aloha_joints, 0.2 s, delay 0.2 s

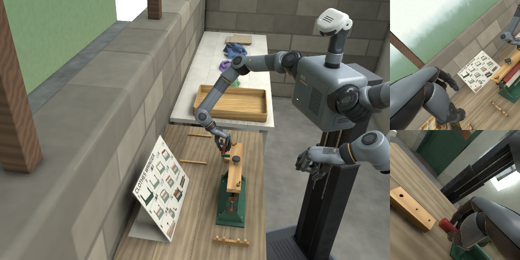R joints 50 65 -95 71 -50 77 18, 390 -284 113, -2 23 -97, -90 41 12, 13, tips 17 33 123, 25 64 124, 6 62 124, -14 43 57. L joints 39 145 -74 118 13 50 76, 408 434 512, 22 -19 -96, -74 60 -29, 26, tips 16 -18 124, 26 -75 125, 6 -44 75, -13 -40 67. Torso joints 825. Base. Camera 1028 1175 1225, -26 -80 -53, -95 30 2
[0.673, 2.525, -1.298, 2.051, 0.234, 0.879, 1.330, 0.27, 0.016, -0.018, 0.124, 0.026, -0.075, 0.125, 0.006, -0.044, 0.075, -0.013, -0.040, 0.067, 0.876, 1.129, -1.651, 1.239, -0.879, 1.336, 0.313, 0.14, 0.017, 0.033, 0.123, 0.025, 0.064, 0.124, 0.006, 0.062, 0.124, -0.014, 0.043, 0.057, 0.825, 0.000, 0.000, 0.000]

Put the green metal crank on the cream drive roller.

[0.674, 2.526, -1.299, 2.052, 0.235, 0.879, 1.329, 0.27, 0.016, -0.018, 0.124, 0.026, -0.075, 0.124, 0.006, -0.044, 0.075, -0.013, -0.040, 0.067, 0.876, 1.092, -1.647, 1.187, -0.858, 1.366, 0.296, 0.00, 0.021, 0.056, 0.114, 0.024, 0.050, 0.119, 0.006, 0.051, 0.118, -0.014, 0.043, 0.057, 0.825, 0.000, 0.000, 0.001]
